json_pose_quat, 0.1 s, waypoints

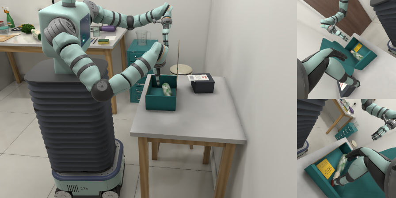R 471 -143 902, 9 2 -100, -2 100 2, 70, tips 12 -3 104, 18 80 105, 3 81 105. L 527 163 983, 11 -5 -99, 7 100 -4, 74, tips 12 4 104, 18 -82 106, 4 -83 105. Base. Camera 445 -1207 1420, -2 86 -51, 100 1 -1
{"right": {"position": [0.471, -0.143, 0.902], "rotation": [0.044, -0.010, 0.999, 0.010], "gripper": 0.070, "thumb": [0.012, -0.003, 0.104], "index": [0.018, 0.080, 0.105], "middle": [0.003, 0.081, 0.105]}, "left": {"position": [0.527, 0.163, 0.983], "rotation": [0.055, 0.032, 0.998, -0.022], "gripper": 0.074, "thumb": [0.012, 0.004, 0.104], "index": [0.018, -0.082, 0.106], "middle": [0.004, -0.083, 0.105]}, "base": [0.000, 0.000, 0.000]}

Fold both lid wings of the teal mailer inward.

{"right": {"position": [0.507, -0.188, 0.967], "rotation": [0.102, -0.142, 0.984, 0.021], "gripper": 0.071}, "left": {"position": [0.557, 0.131, 0.987], "rotation": [0.092, 0.177, 0.979, -0.034], "thumb": [0.013, 0.004, 0.104], "index": [0.017, -0.083, 0.106]}, "base": [0.000, 0.000, -0.001]}
